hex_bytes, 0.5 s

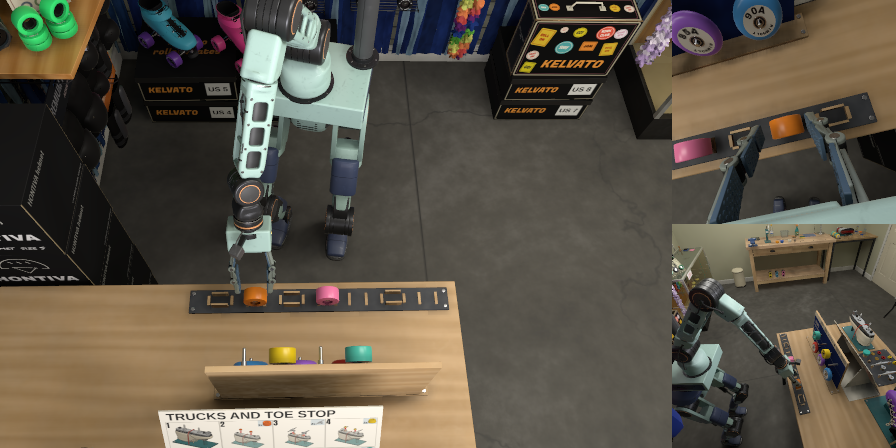R -142 1301 507, 1 91 -42, -100 -1 -3, 62. Base. Camera 1400, 4 89 46, 100 -4 0

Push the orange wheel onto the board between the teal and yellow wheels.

7DC80288F8128148078C5800800800
